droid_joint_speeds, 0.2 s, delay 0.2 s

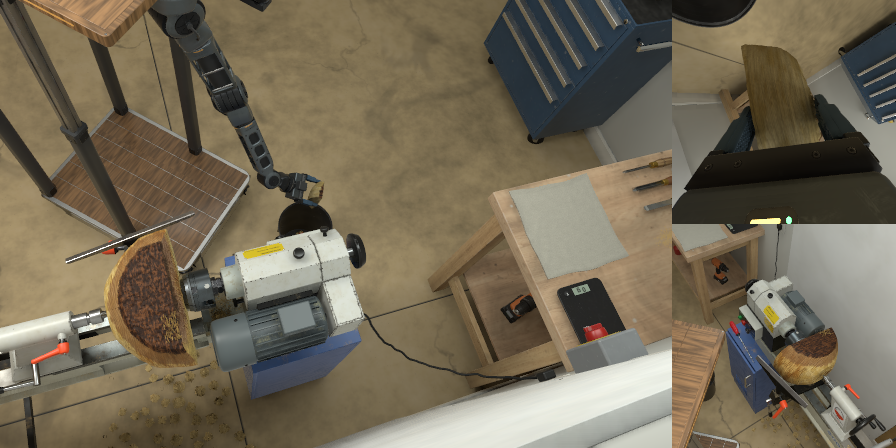R joints -64 19 109 39 65 -40 -114, 730 147 552, 70 44 -57, -33 90 28, 82. Torso joints 491. Camera 978 -786 2394, -6 42 -91, 88 45 15

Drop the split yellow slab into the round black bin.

[0.20, 0.01, -0.07, -0.13, -0.01, -0.02, -0.13, 0.24, -0.090]
